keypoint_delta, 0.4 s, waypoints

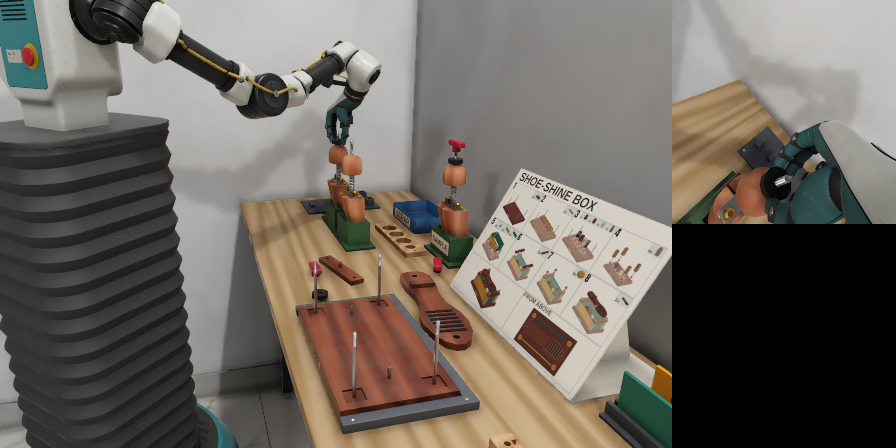R 6 276 1533, 0 100 0, -52 0 85, 28, tips 14 24 124, 24 68 125, 6 66 125, -10 40 65, -21 39 59. Base. Camera 536, 0 33 94, 100 1 0

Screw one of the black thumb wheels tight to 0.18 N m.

R500500500470500511531501491t502515497i499490498m500493498r500500496l501500497 B500500500
